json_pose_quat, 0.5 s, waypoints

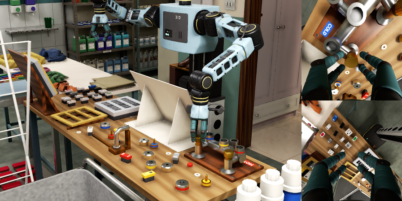R 321 -400 355, 0 0 -100, -71 71 0, 27, tips 19 -22 131, 19 22 131, -19 22 131, -19 -22 131. L 414 518 98, 0 0 -100, 75 66 0, 34, tips 18 25 131, 19 -25 131, -19 -25 131, -19 25 131. Base. Camera 1361 1524 684, -55 -77 -31, -81 58 -1
{"right": {"position": [0.321, -0.400, 0.355], "rotation": [0.002, 0.384, -0.923, -0.001], "gripper": 0.027, "thumb": [0.019, -0.022, 0.131], "index": [0.019, 0.022, 0.131], "middle": [-0.019, 0.022, 0.131], "ring": [-0.019, -0.022, 0.131]}, "left": {"position": [0.414, 0.518, 0.098], "rotation": [0.002, 0.411, 0.912, 0.001], "gripper": 0.034, "thumb": [0.018, 0.025, 0.131], "index": [0.019, -0.025, 0.131], "middle": [-0.019, -0.025, 0.131], "ring": [-0.019, 0.025, 0.131]}, "base": [0.000, 0.000, 0.000]}

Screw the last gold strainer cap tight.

{"left": {"position": [0.414, 0.518, 0.097], "rotation": [0.000, -0.213, 0.977, 0.002], "gripper": 0.027, "thumb": [0.018, 0.022, 0.130], "index": [0.019, -0.020, 0.130], "middle": [-0.019, -0.019, 0.130], "ring": [-0.019, 0.020, 0.130]}}
